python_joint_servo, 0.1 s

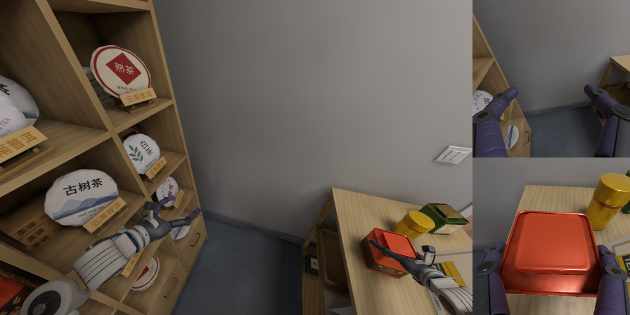R joints -15 29 28 71 -22 -8 119, 365 -624 972, 78 -25 -58, -31 -95 0, 126, tips 0 -75 146, 0 74 147. L joints -7 38 -26 132 -2 -38 123, 417 178 1184, 84 -41 -34, -44 -90 0, 96, tips 0 56 146, 0 -56 147. Torso joints 752. Base. Head 0 38. Camera 98 -1 1635, 79 0 -62, 0 -100 0
right.servo_j([-0.270, 0.509, 0.483, 1.247, -0.389, -0.142, 2.072])
right.gripper.move(0.126)
right.move_thumb(0.000, -0.075, 0.146)
right.move_index(0.000, 0.074, 0.147)
left.servo_j([-0.124, 0.672, -0.461, 2.299, -0.035, -0.656, 2.142])
left.gripper.move(0.096)
left.move_thumb(0.000, 0.056, 0.146)
left.move_index(0.000, -0.056, 0.147)
torso.move(0.752)
base.move(0.000, 0.000, 0.000)
head.move(0.001, 0.662)

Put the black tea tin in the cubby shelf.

right.servo_j([-0.268, 0.507, 0.481, 1.241, -0.386, -0.140, 2.068])
right.move_index(0.000, 0.073, 0.147)
left.move_index(0.000, -0.057, 0.147)
